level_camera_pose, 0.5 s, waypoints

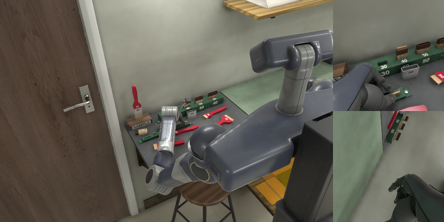R 616 822 1271, 14 35 93, -99 1 14, 49, tips 15 3 124, 15 90 126, 6 44 74, -10 41 66, -21 39 60. L 15 925 1131, 45 87 22, 43 1 -90, 0, tips 15 -37 125, 17 -54 126, 7 -44 74, -10 -40 66, -21 -39 59. Base. Camera 959, -4 60 80, 100 7 0
R654706568514535593401501514049t500500500i500500500m500500500r500500500l500500500 L504731533545587522543501410000t500500500i500500500m500500500r500500500l500500500 B500500500

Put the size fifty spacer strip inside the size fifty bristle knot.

Rt499500500r500500499 L506723536t501493496i501507497m500500494r500500494l501499496
